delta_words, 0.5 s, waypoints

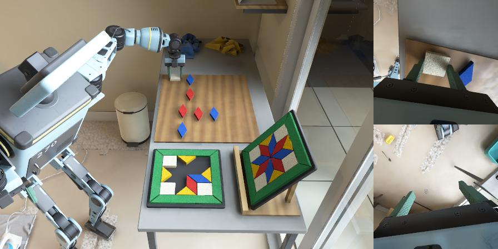R -477 737 461, 0 100 0, 67 0 75, 110. L -63 956 1492, 0 100 0, 100 0 -2, 56. Base. Camera 988, 0 67 74, 100 0 0

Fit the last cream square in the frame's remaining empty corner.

R away 1 tipaway 0 L right 1 up 20 near 5 tipaway 0 close 6 B500500500
